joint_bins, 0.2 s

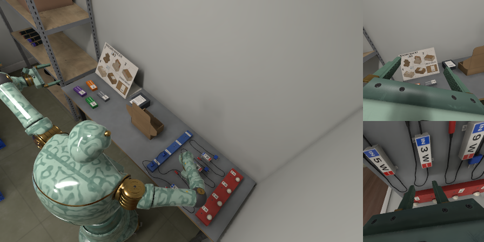R joints 74 60 -97 98 -156 107 -68, 417 -434 91, -8 -45 -89, 98 -17 0, 44. L joints -4 125 -62 87 51 91 169, 391 632 404, 95 -29 -7, -30 -86 -41, 110. Torso joints 387. Base. Camera -157 -426 1394, 58 18 -80, 49 -85 17

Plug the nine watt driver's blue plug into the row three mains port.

134 126 116 125 127 126 132 102 127 127 129 127 128 128 128 255 129 128 128 128
